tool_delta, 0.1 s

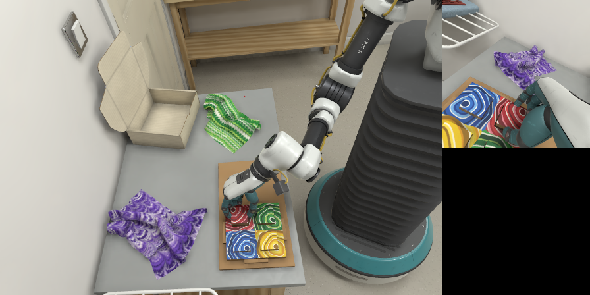R -35 759 365, -6 96 -28, -100 -7 -4, 25, tips 15 19 124, 15 73 125, 6 45 63, -10 43 56, -22 42 51. Base. Camera 1602, -9 78 61, 99 11 0

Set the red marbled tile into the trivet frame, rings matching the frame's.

R499500503500500500485t502524494i504477493m500500500r500500500l501499501 B500500500
